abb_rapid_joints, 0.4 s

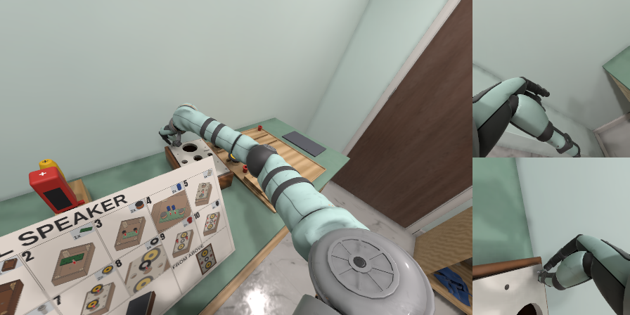R joints 76 48 -45 57 77 -63 4, 751 -298 101, 18 -26 -95, 87 50 3, 0, tips 13 29 105, 13 48 105, 5 37 60. L joints 57 127 -36 114 113 -58 53, 480 452 317, 13 3 -99, -97 -20 -14, 61, tips 13 11 103, 13 -89 104, 5 -37 63. Torso joints 162. Base. Head -43 29. Camera 184 -61 527, 51 -60 -62, -66 -73 16
T_ROB_R: MoveAbsJ [76.0,48.3,-44.5,57.4,77.0,-63.3,3.7], vmax, fine, tool0;
T_ROB_R: g_MoveTo 0.4;
T_ROB_R: Set_thumb [12.6,29.3,104.8];
T_ROB_R: Set_index [13.4,47.6,105.4];
T_ROB_R: Set_middle [5.2,36.9,60.2];
T_ROB_L: MoveAbsJ [57.1,127.0,-35.8,113.9,113.5,-58.4,52.8], vmax, fine, tool0;
T_ROB_L: g_MoveTo 61.0;
T_ROB_L: Set_thumb [12.9,10.7,103.2];
T_ROB_L: Set_index [13.0,-88.9,103.9];
T_ROB_L: Set_middle [5.0,-36.8,62.8];
Set_torso [162.2];
Set_base [0.0,0.0,0.0];
Set_head [-42.9,28.7];

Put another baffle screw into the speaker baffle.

T_ROB_R: MoveAbsJ [75.9,48.2,-44.5,57.1,76.9,-63.0,3.4], vmax, fine, tool0;
T_ROB_R: g_MoveTo 0.0;
T_ROB_R: Set_thumb [12.9,31.4,103.9];
T_ROB_R: Set_index [13.5,45.9,105.1];
T_ROB_R: Set_middle [5.2,36.8,60.0];
T_ROB_L: Set_thumb [12.7,10.8,103.4];
T_ROB_L: Set_index [13.7,-88.7,104.1];
T_ROB_L: Set_middle [5.5,-36.2,62.9];
Set_base [-0.1,0.0,0.0];
Set_head [-42.8,28.7];
